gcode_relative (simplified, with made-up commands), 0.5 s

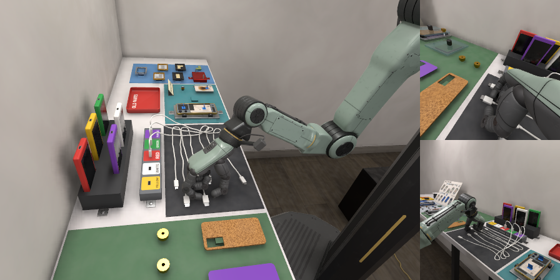R 338 471 -1, -28 20 -94, 65 76 -3, 11, tips 22 35 129, 23 78 130, 8 53 89, -14 48 80. Base. Camera 107 832 532, 44 -66 -61, -79 -61 9

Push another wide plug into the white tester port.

G91 G1 X0.8 Y0.5 Z-2.0 A0.0 B0.0 C0.0 S4.6
M100 (thumb) 0.2 3.9 -0.1
M100 (index) 0.2 -4.1 -0.3
